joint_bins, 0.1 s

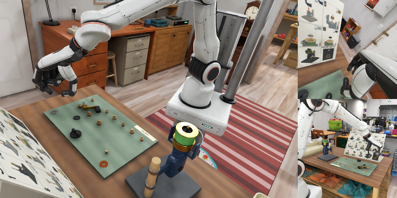R joints 35 15 100 -46 44 47, 566 -421 91, 0 1 -100, 34 -94 -1, 15, tips 24 41 155, 24 92 157, 9 62 105, -14 57 94, -31 56 84. Torso joints 440. Base. Camera 1015 96 520, -79 -30 -53, -43 89 15

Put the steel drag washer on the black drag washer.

130 131 128 127 124 130 27 128 128 128 128 128 128 128 128 128 128 128 128 128 128 128 128 128 128 128
